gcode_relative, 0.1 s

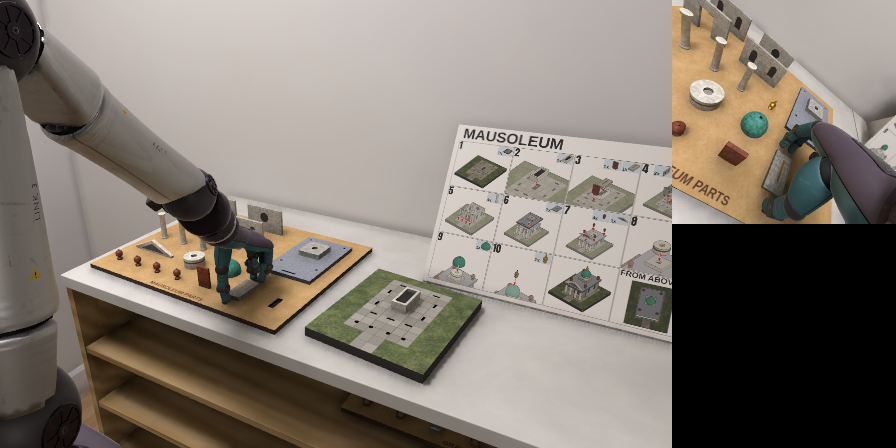R 490 84 25, 0 0 -100, 100 0 0, 70, tips 15 4 124, 24 89 125, 6 89 125, -10 41 66, -21 39 60. Base. Camera -121 -458 486, 79 46 -40, 50 -86 0

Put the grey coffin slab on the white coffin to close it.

G91 G1 X0.0 Y0.0 Z0.0 A0.0 B0.0 C0.0 S70.1
